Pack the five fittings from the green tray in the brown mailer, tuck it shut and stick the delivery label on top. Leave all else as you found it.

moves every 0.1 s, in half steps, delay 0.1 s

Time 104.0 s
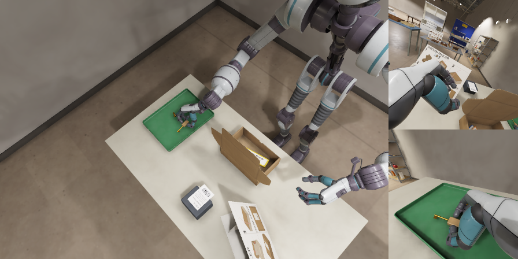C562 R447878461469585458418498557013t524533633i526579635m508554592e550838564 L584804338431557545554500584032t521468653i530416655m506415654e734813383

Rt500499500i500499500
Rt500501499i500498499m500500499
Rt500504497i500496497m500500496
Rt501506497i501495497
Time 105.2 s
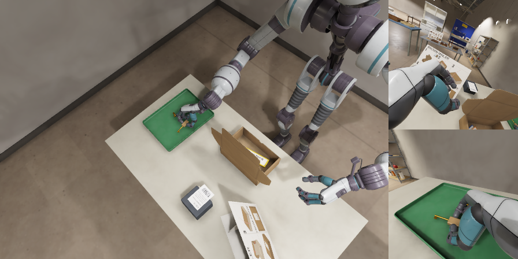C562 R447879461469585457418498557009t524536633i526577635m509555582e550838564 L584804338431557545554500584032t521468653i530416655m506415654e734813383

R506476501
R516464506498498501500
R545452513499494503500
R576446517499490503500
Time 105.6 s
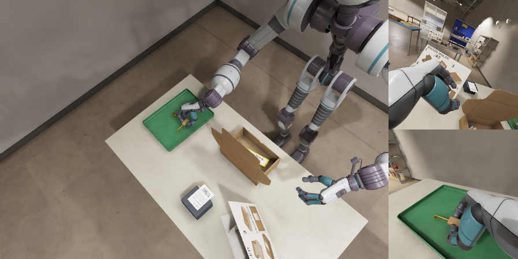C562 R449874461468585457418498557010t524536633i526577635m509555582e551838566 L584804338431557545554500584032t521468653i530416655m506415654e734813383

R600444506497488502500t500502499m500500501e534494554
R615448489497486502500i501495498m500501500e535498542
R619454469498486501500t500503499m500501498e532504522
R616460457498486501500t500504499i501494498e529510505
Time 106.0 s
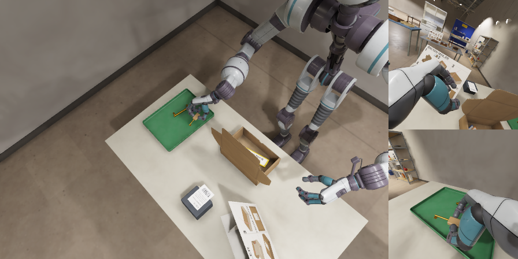C562 R468862462470583453413497550010t524536633i526577635m509555582e558837576 L584803338431557545554500584032t521468653i530416655m506415654e734813383

R613464447498484501500m500500498e526516488
R614470441500484500500t501505498i501493497m500500498e525520476
R613472435500484500500e523524463
R608472428500482500500e521524452
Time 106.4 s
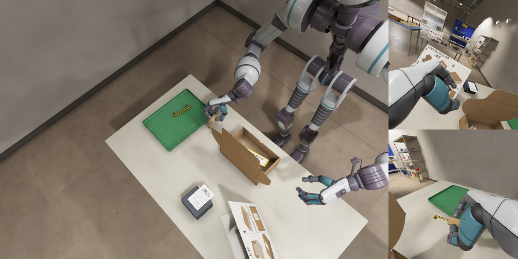C562 R493855451474583450408496540010t524536633i526576635m509556580e564840575 L584804338431557545554500584032t521468653i530416655m506415654e734813383

R607482422502482499500e520528443
R601484417500482500500e519528435
R597490412502482499500e521526426
R592494408501482497500e520524422
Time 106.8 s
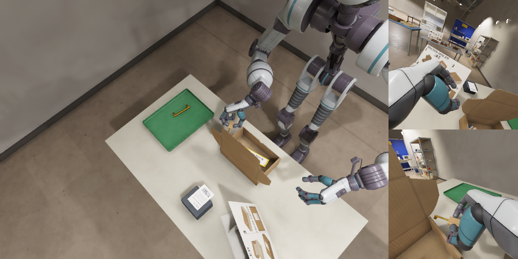C562 R516850435480583448404495528009t524536633i526576635m509556579e568846563 L584804338431557545554500584032t521468653i530416655m506415654e734813383

R584502402501482497500e517520417
R575518395501482497500i501494497e514518416
R557528390501482497500e507510416
R538542391502482496500e501504422
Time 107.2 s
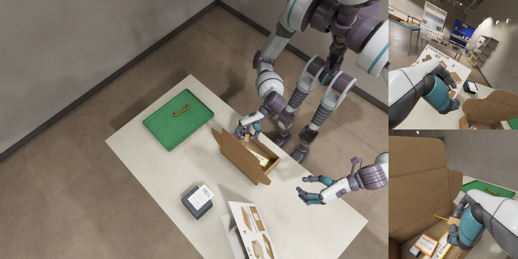C562 R535851413488584447401496516009t524536633i526576635m509556579e572851545 L584804338431557545554500584032t521468653i530416655m506415654e734813383

R519556409501484497500e499502443
R505568435501488497500e498500468
R500568467e501500494
R498554489e503500508
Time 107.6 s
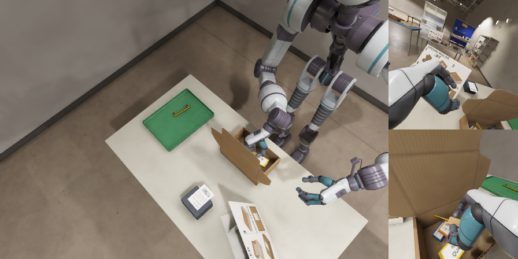C562 R540863394495585448400498505009t524536633i526576635m509556579e573852532 L584804338431557545554500584032t521468653i530416655m506415654e734813383

R498540501
R497522502t501504499i501495498
R498508501t501502499i501496498
Rt500501500i500497499m500500501
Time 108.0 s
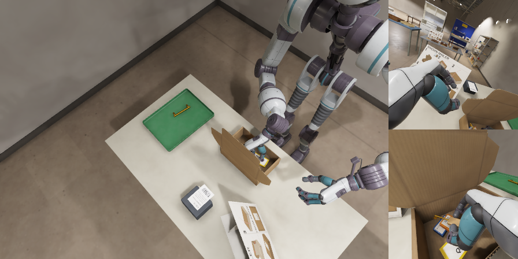C562 R540871392496585447400498504009t524536633i526576635m509556579e573852533 L584804338431557545554500584032t521468653i530416655m506415654e734813383

Rm500499503
R498500501
hold
hold
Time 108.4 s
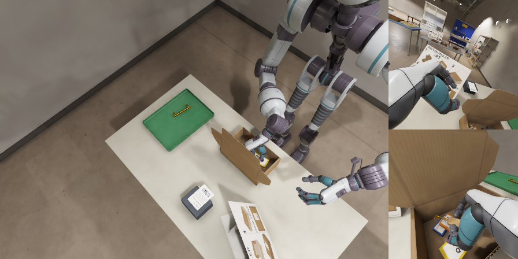C562 R540872392496585447400498504010t524535634i526576636m509555581e573852533 L584804338431557545554500584032t521468653i530416655m506415654e734813383

R500498500i500498499
R500496500t501500500i500499500
R500496500t500499500i500501500
R500494500
R499476503t500498500i500501500
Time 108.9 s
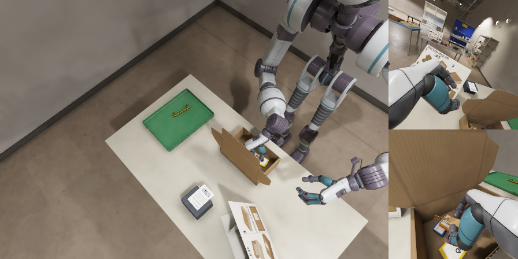C562 R540871393496585447400498504011t524535634i526577636m509555582e573852533 L584804338431557545554500584032t521468653i530416655m506415654e734813383

R497454507i500501500
R484432520502504499500t500494500i499506500e483496492
R467420536504510499500t500497499i499507499m500499505e477494491
R443428562506518498500t500499499i499505499m500500507e478494503
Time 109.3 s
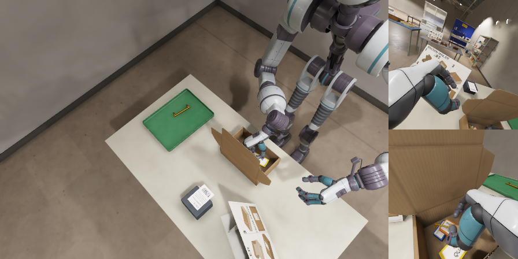C562 R539862395496585447400498506015t524532634i526579636m509555582e572851532 L584804338431557545554500584032t521468653i530416655m506415654e734813383

R423450582508526497500t500502500m500500508e479492516
R410472593509528496500t500502500m500500506e478492529
R405482596509528496500m500500504e478490536
R405496599509528496500e477490542
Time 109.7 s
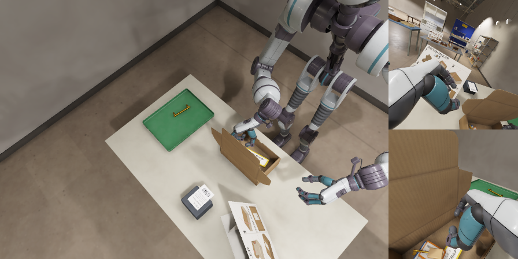C562 R524850410489587452402500522018t524531633i525584635m509554590e567850536 L584804338431557545554500584032t521468653i530416655m506415654e734813383

R402502598508528497500m500500501e478490543
R401508597508526497500m500500501e478490543
R401508597508526497500e477488542
R401514597508526497500e479486540
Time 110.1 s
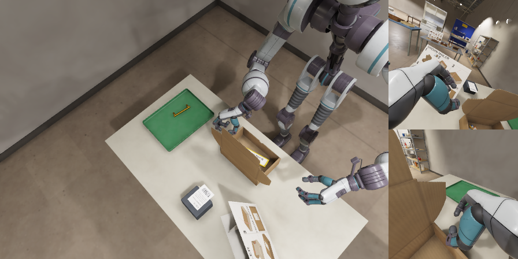C562 R503850432483590459408501540017t524532633i525584635m509554592e563848545 L584804338431557545554500584032t521468653i530416655m506415654e734813383

R400518595509526499500e479484538
R402522594508526497500e480484535
R400524592508526497500e479484530
R401530590508524497500e479486526
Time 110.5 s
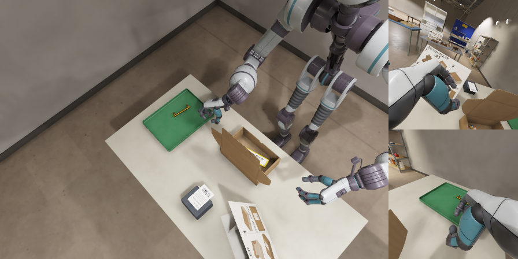C562 R482853453479592467417501556017t524532633i525584635m509554593e559845554 L584804338431557545554500584032t521468653i530416655m506415654e734813383

R400532588508524497500e478486522
R399540583506524498500e478486517
R400544578506522498500e475486509
R409552562506520498500e477490498
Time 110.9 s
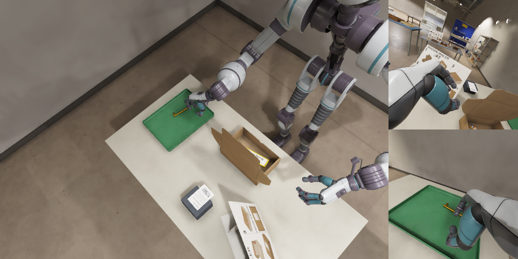C562 R460860472476594475429500570017t524532633i525584635m509554593e554841559 L584804338431557545554500584032t521468653i530416655m506415654e734813383

R423552546504518499500
R446542526503512501500
R468530514503506501500
R486514504
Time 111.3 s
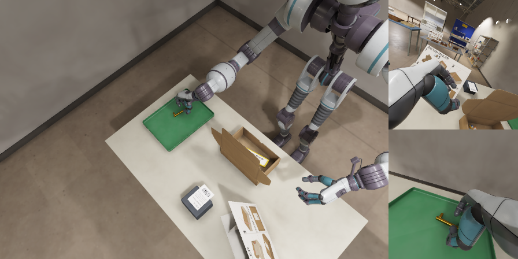C562 R444871483475595481438500578017t524532633i525584635m509554593e550840557 L584804338431557545554500584032t521468653i530416655m506415654e734813383

R497504499501502502500
hold
hold
R499504498
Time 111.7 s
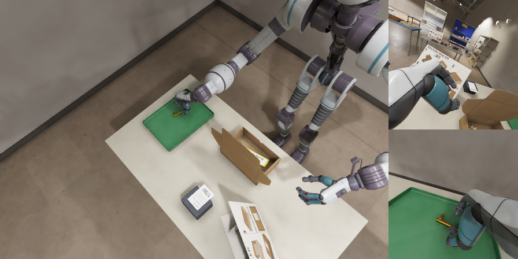C562 R442873484475595482439499579017t524532633i525584635m509554593e550840556 L584804338431557545554500584032t521468653i530416655m506415654e734813383

R502508499
R503514498
R503520498
R502522496
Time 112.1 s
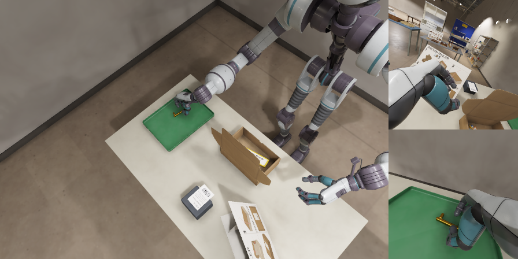C562 R443874483475595482439499579017t524532633i525584635m509554593e550840556 L584804338431557545554500584032t521468653i530416655m506415654e734813383

R502522499
R500518500
R500512500
R500506500
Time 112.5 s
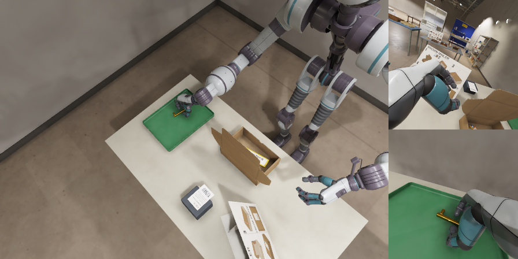C562 R443879483475595482439499579017t524532633i525584635m509554593e551841555 L584804338431557545554500584032t521468653i530416655m506415654e734813383

hold
hold
Rt499501501i500499501
Rt500504501i501495501
hold
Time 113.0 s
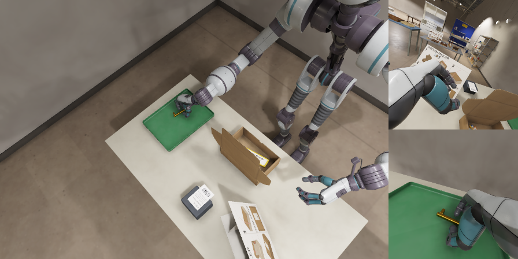C562 R443879483475595482439499579016t524533633i525584635m509554593e552841555 L584804338431557545554500584032t521468653i530416655m506415654e734813383

Ri501495500
Rt499502500i500495500
Rt499502500i500495500
R498504501500500500500t499502500i500495500
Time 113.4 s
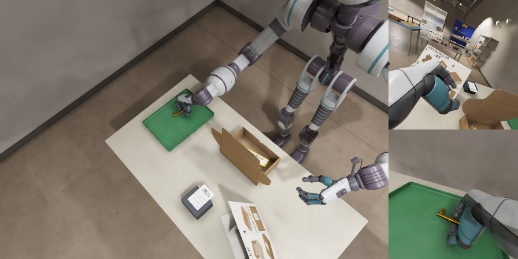C562 R443879483475595482439499579009t525536633i526577635m509554593e552841555 L584804338431557545554500584032t521468653i530416655m506415654e734813383

Rt499503500i500495500
Ri501495500
Rt500503501i501495500
Rt500504501i501495500
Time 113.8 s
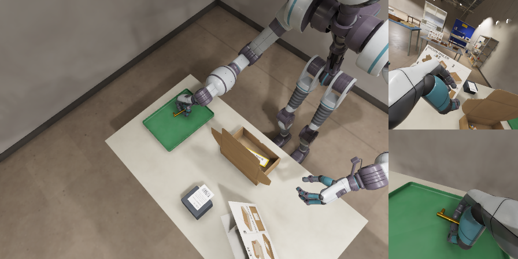C562 R443879483475595482439499579003t524539633i527571636m509554593e552841555 L584804338431557545554500584032t521468653i530416655m506415654e734813383

Ri500501500
Rt499500500i500499499
Rt499501499i500497498m500500498
Rt500503498i501493497m500499496
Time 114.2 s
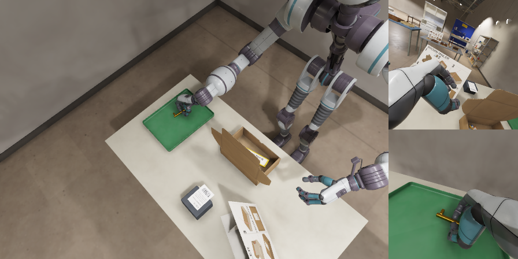C562 R443879483475595482439499579000t525541633i527570636m509554593e552841555 L584804338431557545554500584032t521468653i530416655m506415654e734813383

Rt500505498
Rt500506498i501494497m500500496
Rt500506499m500500496
Rm500500496
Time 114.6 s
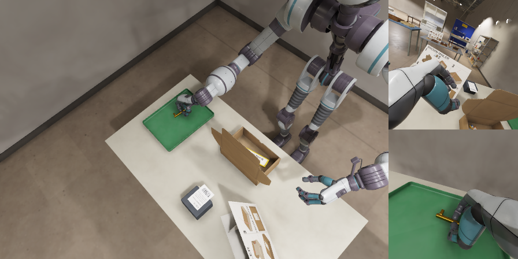C562 R443879483475595482439499579000t525542632i528568635m509554588e552841555 L584804338431557545554500584032t521468653i530416655m506415654e734813383

Rm500500496
hold
Rm500500496
R498498501e493496504
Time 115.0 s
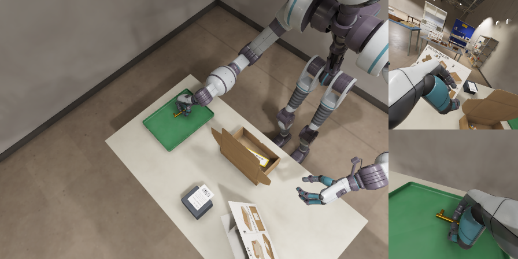C562 R443879483475595482439499579000t525542632i527568635m509554583e552841555 L584804338431557545554500584032t521468653i530416655m506415654e734813383

R498492501m500501497
R503478501t500504499i501495498m500501498
R514462496500496500500t501502499i501497498m500502498
R542448484498488501500t501501500i501497499m500501500
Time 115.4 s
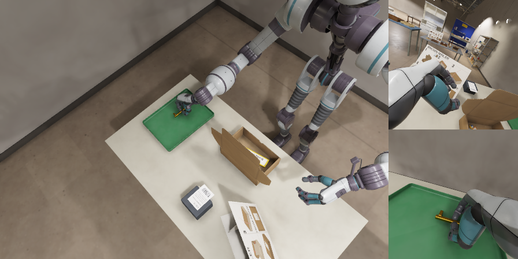C562 R443876483475595482439499579000t524542633i527568636m509555580e551841556 L584804338431557545554500584032t521468653i530416655m506415654e734813383

R572440471499482503500t501502499m500500502e518500531
R592434461501478504500t501503499i500496498m500500502e518500531
R595428452499476503500m501500500e514502522
R598432445499476503500t501504498i501495497m500500498e512504507
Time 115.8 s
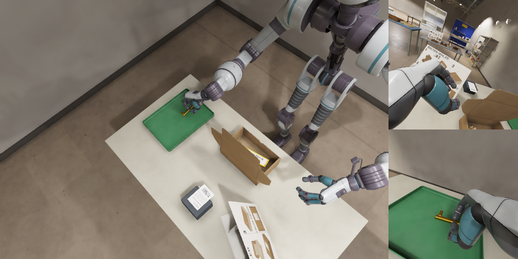C562 R459863476475594478429497570000t524542633i527568636m509555581e554841561 L584804338431557545554500584032t521468653i530416655m506415654e734813383

R596432439499476503500t501505498i501494497e507504496
R595434437500476500500t501506498e501504483
R594438435500478500500i501494497m500501499e497506471
R596442432500480500500e496510457
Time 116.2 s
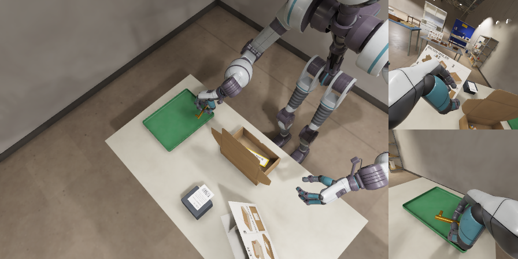C562 R479848463477594474418496557000t524542633i527567636m509555579e556842561 L584804338431557545554500584032t521468653i530416655m506415654e734813383

R596446427502482499500e496512443
R595452423502482499500e498512432
R595458418502484499500e501510425
R596472417501484497500e506512419
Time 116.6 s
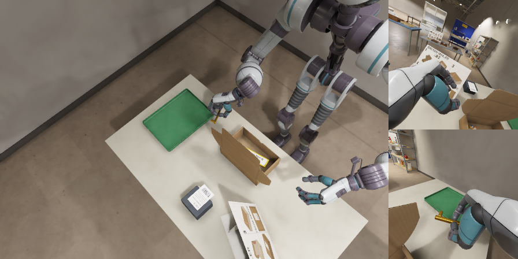C562 R500837447480594471411495545000t524542633i527567636m509556578e555844550 L584804338431557545554500584032t521468653i530416655m506415654e734813383

R596484413501486497500e533522409
R591506409502488496500e565530406
R582522407501488497500e564522419
R571550415501490497500e551516447
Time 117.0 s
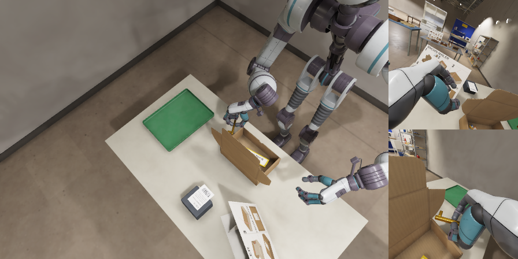C562 R519836428484594471407496537000t524542633i527567636m509556578e562848531 L584804338431557545554500584032t521468653i530416655m506415654e734813383

R557576424501492494500e542512470
R540592433499492496500e538510485
R527600444499494496500e532508498
R519604463499496496500e528508510
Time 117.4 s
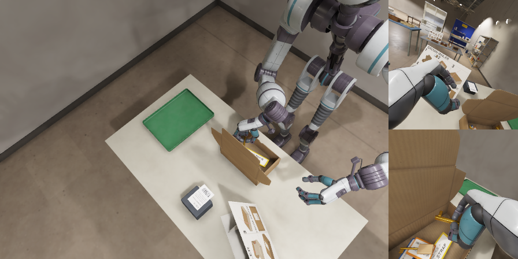C562 R531853412488595471405498531000t524542633i527567636m509556578e572851523 L584804338431557545554500584032t521468653i530416655m506415654e734812383

R509592477e521506517
R504578492e516506521
R502560499e510504519
R498538501
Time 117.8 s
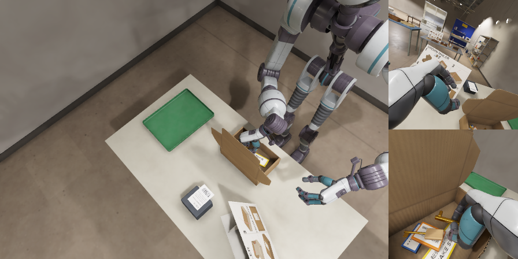C562 R533871408490595471405499530000t524542633i527567636m509556578e577852524 L584804338431557545554500584032t521468653i530416655m506415654e734813383

R498522501
hold
R501502502
hold
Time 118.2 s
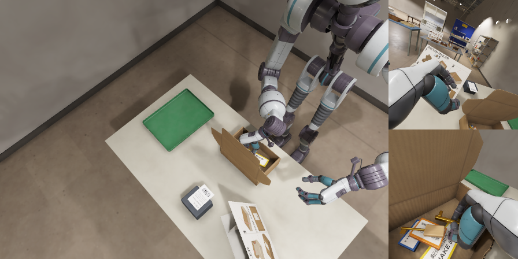C562 R533875408490595471405499530000t524542633i527567636m509556578e578853526 L584804338431557545554500584032t521468653i530416655m506415654e734813383

R500500500500498500500
hold
R500500500500500500500t502504499i501496498
R500498500t500501499i500498499
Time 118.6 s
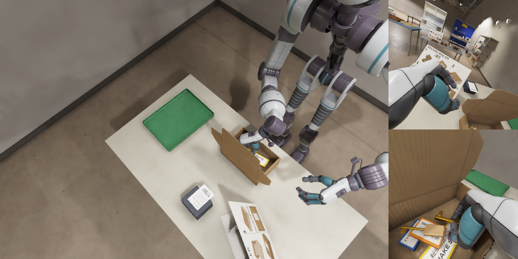C562 R533875408490595471404499529000t524542633i527567636m509556578e577853527 L584804338431557545554500584032t521468653i530416655m506415654e734813383

Rt500499500i500501500
R500496500
R500492500t500499500i500501500
R500476500i500501500
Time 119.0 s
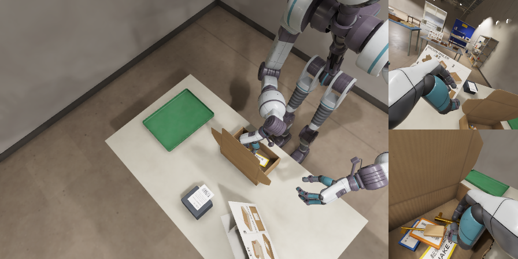C562 R533875408490595471404499529001t524541633i527569636m509556578e578853527 L584804338431557545554500584032t521468653i530416655m506415654e734813383

R500458500t500497500i499504500m500499502
R501432502t500494500i499509499m500499507e485496481
R505412504t500496500e481494474
R514408510t500499500m500500507e486494476
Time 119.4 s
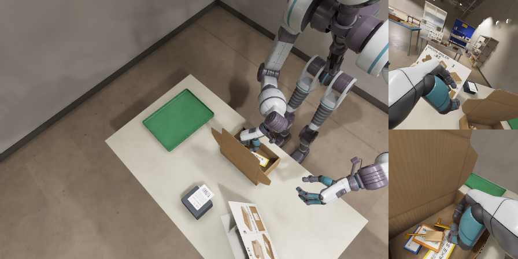C562 R533863408490595470404499529008t524537633i527575635m509555583e576852524 L584804338431557545554500584032t521468653i530416655m506415654e734813383

R522418519m500500507e492496481
R524446522t501502500m500500506
R523472521m500499505
R513490513
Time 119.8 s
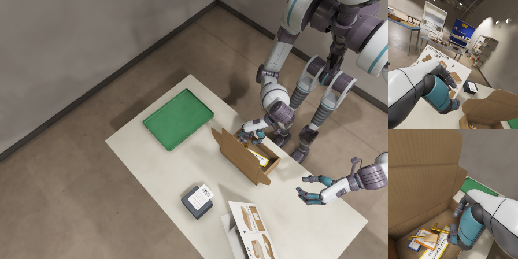C562 R537849411490595470404499529008t524538633i526578635m509555591e574851521 L584804338431557545554500584032t521468653i530416655m506415654e734813383

hold
hold
hold
hold
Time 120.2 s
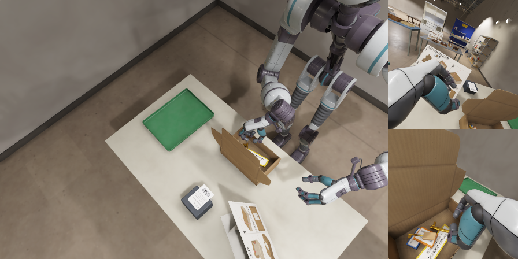C562 R538848412490595471404499529007t524538633i526578635m509554593e575852521 L584804338431557545554500584032t521468653i530416655m506415654e734813383

Rt500496505i499505507m499500505
Rt500485516i499521517m499504524
Rt499465520i500540518m497529550
Rt500459515i503540511m497567554
Rt499469505i505529501m498563535
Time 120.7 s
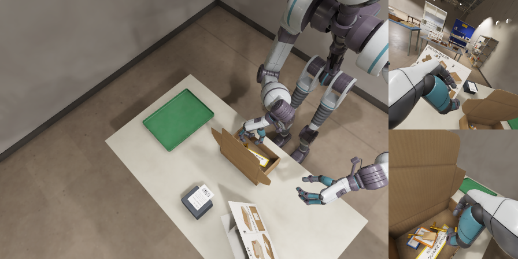C562 R538848412490595471404499529037t524522648i525600652m507559620e575852521 L584804338431557545554500584032t521468653i530416655m506415654e734813383

Rt498482498m500543510
Rt497491497i502504499m501521500
Rt498494498
hold
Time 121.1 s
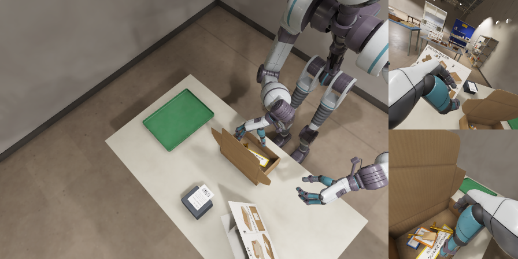C562 R538848412490595471404499529115t522489653i530626655m505624654e575852521 L584804338431557545554500584032t521468653i530416655m506415654e734813383

R501500502500498500500t500507501i500498500m500496500 L498498501t500499500i500502500m500502500
R502500503497492499500t500511502i500494501m500491500 L487492506496502498500m500501500
R503500508492484498500t500514501i500491500m500489500 L472484516490504492500t501492498i500506498m500503499
R504498517485472496500t500512500i500493499m500489500 L448472530483506485500t500499500i500501500m500501500
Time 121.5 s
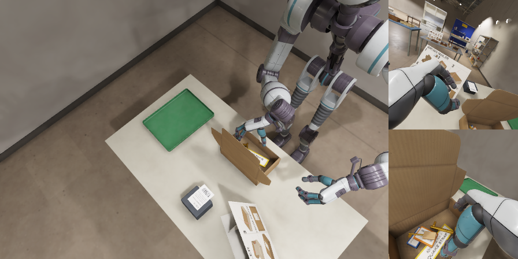C562 R539848413491595470404499527111t522493653i529623656m506625654e575852523 L583803339432558545555501584031t521468653i530418655m506417654e733812382

R505498523479462494500t500511500m500489500 L428462543478508481500t500496500i500503500m500502500
R507500524477458494500t500510500i500495499m500489500e474488613 L421456550474508479500t500503502i500497501m500500501e404500441
R508500523477456494500t500511500i500493500m500489500e467480617 L424456552474508479500t500502501e372534462
R510502522476454492500t500511500i500491500m500489500e462472621 L422456556472508480500e351540471
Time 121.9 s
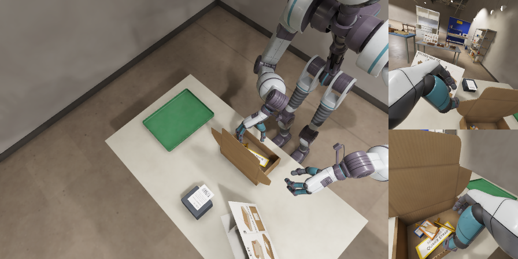C562 R540848416503591458400504502085t522507653i529615655m506611654e571851541 L570797346442572538560506580025t522464653i530420654m506418654e719810370

R512504521474452493500t500511500i500490500m500489500e457462624 L419458563471510478500e355510459
R510506522474452493500t500509500i500489500m500489500e447448624 L417460567470510477500e360480449
R510506522474450493500t500501500i500489500m500495500e437436618 L415466571470510477500
R509508521474450493500t500501500i500495500m500496500e430428604 L417480570470510477500e370462459
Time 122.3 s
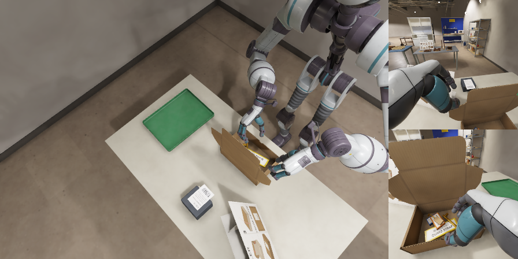C562 R543848420523582448406506467060t522520653i529603655m506598654e562843565 L554789359457587525566512574029t521467653i530418655m506418655e689813362

R508510519477454494500t500501500i500495500e425422586 L422496566471510478500e384460469
R504508514482464495500t500499500i500499500m500499500e433432561 L439504550477508484500e411470485
R501506509486476497500t500504500i500496500m500498500e451452538 L462508533485506488500e442486495
R501504504492486498500t500501500i500498500m500499500e473472520 L484508515492502496500
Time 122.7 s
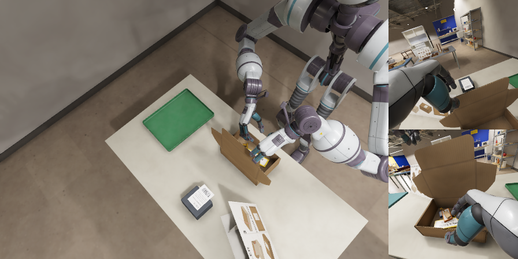C562 R546850423543573447421501438053t522521653i529595655m506594654e548829582 L538787372472596508573516567029t521467653i530418655m506418655e664805356

R501500502496494498500t500502500 L496502505
hold
hold
hold
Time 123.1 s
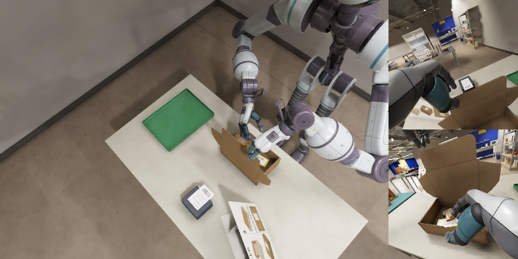C562 R546850424547571447425500434050t522523653i529594655m506593654e544825585 L536788373474596505574517565029t521467653i530418655m506418655e660805356

hold
R500504500t500502500i500497500m500498500 L501510502
R500512500t500505500i500495500m500495500 L503520501t500497500i500502500m500502500
R500522500i500495500 L503534501498500501500t500494500i500505500m500506500
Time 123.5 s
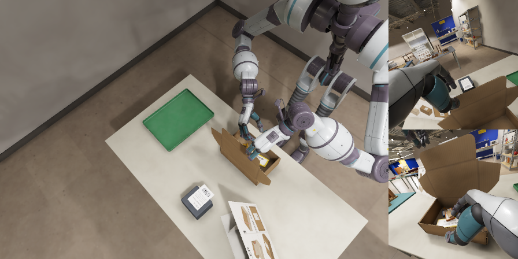C562 R546850424547571447425500434050t522523653i529593655m506592654e544825585 L536789373474596505574517565029t521467653i530418655m506418655e660805356

R497528499t500505500i500494500m500495500 L503538501497500502500
R497534499t500504500i500494500m500495500 L504540502497500502500t500495500i500505500m500506500
R497536499t500504500i500494500m500495500 L501534502496500505500t500495500i500505500m500506500
R500532500t500504500i500494500m500495500 L501534502494500506500t500495500i500505500m500506500
